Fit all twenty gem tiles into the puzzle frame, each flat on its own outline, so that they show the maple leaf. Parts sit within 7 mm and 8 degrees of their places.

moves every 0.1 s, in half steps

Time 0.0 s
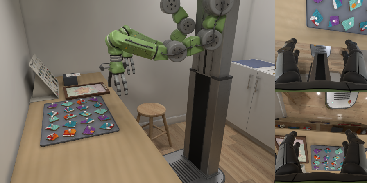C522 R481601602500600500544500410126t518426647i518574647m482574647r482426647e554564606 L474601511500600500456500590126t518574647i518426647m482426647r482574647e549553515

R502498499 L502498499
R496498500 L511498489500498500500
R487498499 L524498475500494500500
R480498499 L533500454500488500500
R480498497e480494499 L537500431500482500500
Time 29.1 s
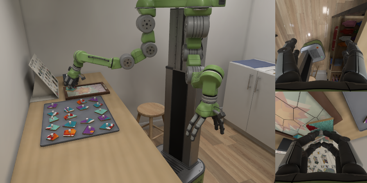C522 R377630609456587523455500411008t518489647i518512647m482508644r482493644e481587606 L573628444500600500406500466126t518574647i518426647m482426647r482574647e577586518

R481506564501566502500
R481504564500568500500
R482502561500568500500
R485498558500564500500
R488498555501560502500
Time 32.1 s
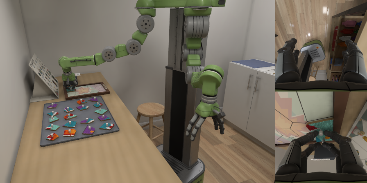C522 R370641634490586550402500480014t518485647i518515647m482511645r482490645e453573608 L572628444500600500406500466126t518574647i518426647m482426647r482574647e577586518

Ri500503500m500504501r500495501
Rt500498500i500501500m500504502r500495502
Rm500504502r500495502
R504498499
Rm500502500
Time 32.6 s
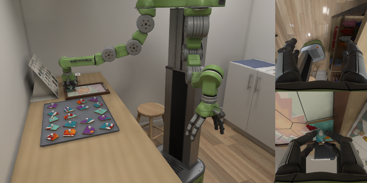C522 R370641634490586550402500480018t518483647i518517647m482516646r482484646e453574608 L573628444500600500406500466126t518574647i518426647m482426647r482574647e577586518

hold
Rm500501500r500499500
hold
R503488501
R503470501
R514458486
R534462461e533516485
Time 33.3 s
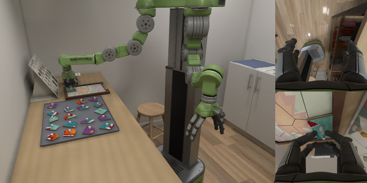C522 R371636633490586549402500480018t518483647i518517647m482517646r482483647e454573607 L572628444500600500406500466126t518574647i518426647m482426647r482574647e577586518

R554472435500498500500
R568482417500496500500
R576490405500494500500
R581496401499494498500
R584498397499496498500
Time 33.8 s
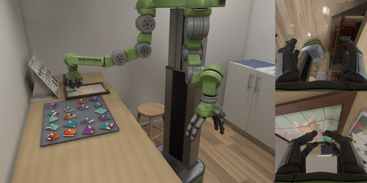C522 R388632611487586549403499475018t518483647i518517647m482517646r482483647e471580600 L573628444500600500406500466126t518574647i518426647m482426647r482574647e577586518

R584500397499496498500
R584502397499496498500
R583502395499496498500
R583500395499496498500
R584500397499496498500
